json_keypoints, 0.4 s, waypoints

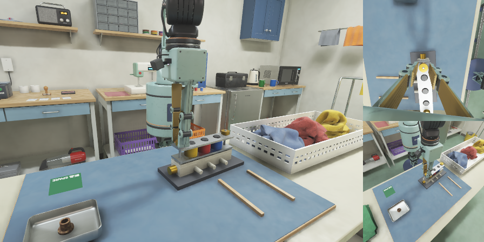R 766 -319 145, 0 0 -100, -99 12 0, 36. Base. Camera 1240 -587 354, -83 47 -29, 49 87 3
{"arm": {"points": [766.6, -319.2, 265.3, 794.2, -322.1, 145.1, 738.1, -315.6, 145.4]}, "base": [0.0, 0.0, 0.000]}

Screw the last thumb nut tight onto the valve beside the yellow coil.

{"arm": {"points": [766.5, -319.3, 265.2, 785.4, -307.7, 145.2, 746.9, -330.0, 145.2]}, "base": [0.0, 0.1, 0.000]}
